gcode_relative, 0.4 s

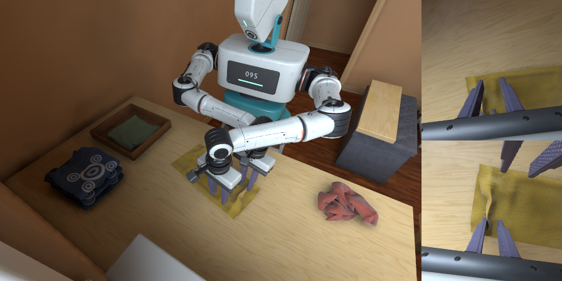R 430 124 16, 8 -2 -100, -24 -97 0, 25. L 539 67 55, -5 1 -100, -26 -97 0, 38. Base. Camera 881 220 690, -62 -33 -71, -47 88 0

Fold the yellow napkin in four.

T1 G91 G1 X-2.6 Y-8.2 Z-4.5 A0.0 B0.0 C0.0 S24.2
T2 G91 G1 X-2.6 Y-11.4 Z0.9
